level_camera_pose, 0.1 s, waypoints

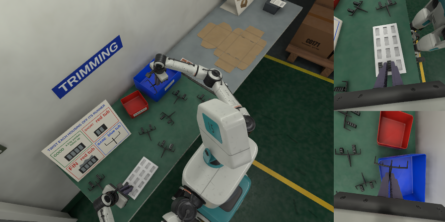R -110 1184 842, -14 98 14, -56 -20 81, 6. L -265 1299 208, 27 88 38, 81 0 -58, 13. Base. Camera 2141, -4 88 47, 100 4 0
R472796460486598514444480581006 L434825302527588538581500442013 B500500500

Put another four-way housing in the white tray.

R472796479483597518442475578000 L434825302527588538581500442000
